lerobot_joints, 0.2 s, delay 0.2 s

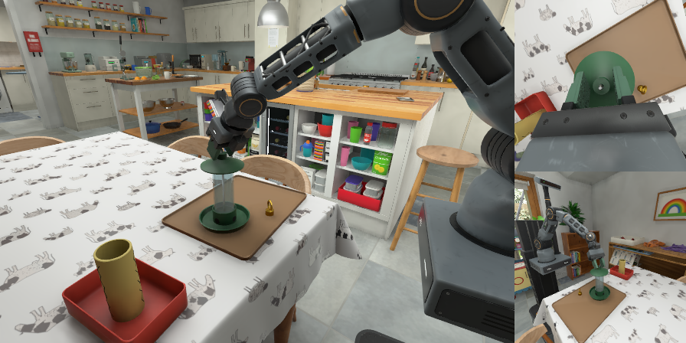R joints -11 36 88 -42 30 -114, 668 55 217, 56 -23 -79, -39 -92 0, 39. Torso joints 500. Camera 290 600 444, 41 -82 -40, -89 -45 1
{"j1.pos": -11.1, "j2.pos": 36.1, "j3.pos": 88.1, "j4.pos": -42.0, "j5.pos": 30.1, "j6.pos": -113.8, "grip.pos": 41, "t1.pos": 499.7}

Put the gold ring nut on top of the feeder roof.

{"j1.pos": -11.5, "j2.pos": 34.2, "j3.pos": 89.5, "j4.pos": -41.8, "j5.pos": 30.6, "j6.pos": -113.8, "grip.pos": 49, "t1.pos": 499.9}
